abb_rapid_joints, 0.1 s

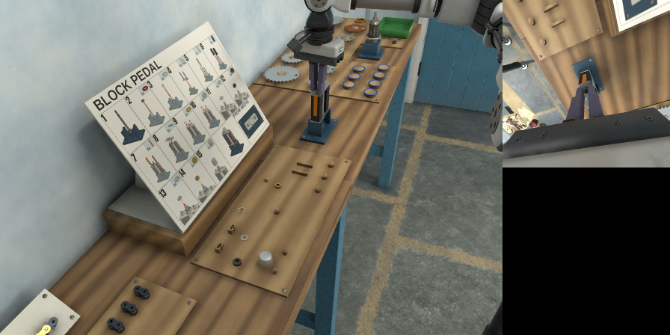R joints 85 95 -86 98 95 -93 -68, 667 -301 144, 0 0 -100, 99 -13 0, 9. Torso joints 687. Camera 354 624 643, 39 -69 -61, -89 -45 -7
MoveAbsJ [84.5,94.6,-85.9,98.2,95.0,-93.3,-68.2], vmax, fine, tool0;
g_MoveTo 9.2;
Set_torso [687.1];

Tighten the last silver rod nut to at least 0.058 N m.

MoveAbsJ [84.5,95.6,-86.8,98.2,95.9,-92.4,-41.3], vmax, fine, tool0;
g_MoveTo 6.5;
